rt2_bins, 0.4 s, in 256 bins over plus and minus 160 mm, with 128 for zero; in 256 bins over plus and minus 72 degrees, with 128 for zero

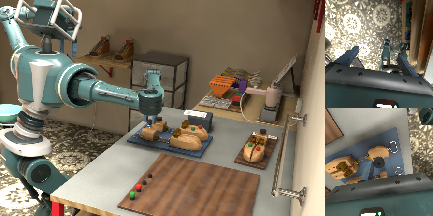R 368 -306 109, 0 0 -100, -31 95 0, 31. L 301 289 316, 0 0 -100, 0 -100 0, 110. Base. Camera -756 -1481 728, 68 66 -32, 72 -69 7

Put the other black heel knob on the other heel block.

0 130 130 124 128 128 130 198 128 128 128 128 128 128 0 128 128 128
